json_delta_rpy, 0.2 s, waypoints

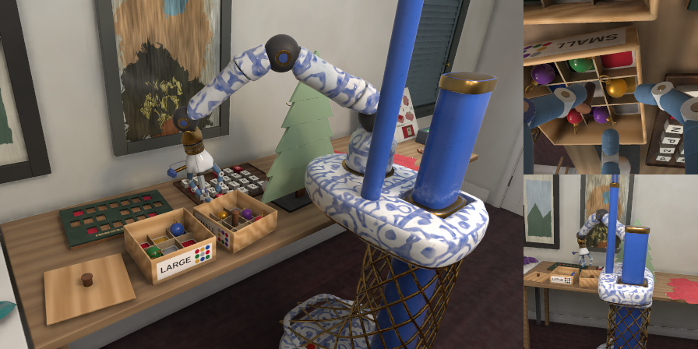R 363 393 135, -11 -22 -97, 84 -55 3, 52, tips 0 -34 146, 29 17 147, -30 17 146. Base. Camera -538 944 707, 69 -59 -43, -63 -78 6

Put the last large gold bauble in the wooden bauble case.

{"arm": {"position": {"x": 33.6, "y": -117.3, "z": 20.0}, "rotation": {"roll": -7.2, "pitch": 4.3, "yaw": -6.3}, "thumb": {"thumb_x": 0.0, "thumb_y": -0.1, "thumb_z": 0.0}, "index": {"index_x": -0.1, "index_y": 0.0, "index_z": 0.1}, "middle": {"middle_x": 0.0, "middle_y": 0.1, "middle_z": -0.1}}, "base": {"forward": 0.0, "left": 0.1, "turn_left": 0.0}}
